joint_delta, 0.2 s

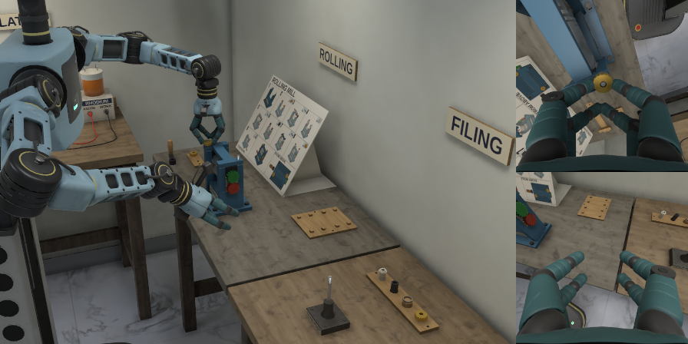R joints 24 82 -56 130 27 -28 135, 462 -217 976, 66 38 -64, 50 -87 0, 47, tips 19 -31 131, 19 32 131, -19 31 131, -19 -31 131. L joints 67 57 -75 107 -104 89 -143, 459 243 983, 0 0 -100, -98 20 0, 20, tips 19 20 129, 19 -16 131, -19 -6 127, -19 3 126. Torso joints 790. Base. Camera 386 -1447 1681, 12 89 -44, 99 -13 0

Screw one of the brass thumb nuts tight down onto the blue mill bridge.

R498503500502496501504499t500500500i500500500m500500500r500500500 L506496496495508502380485t499470485i501548459m500533472r500466471 B500500500
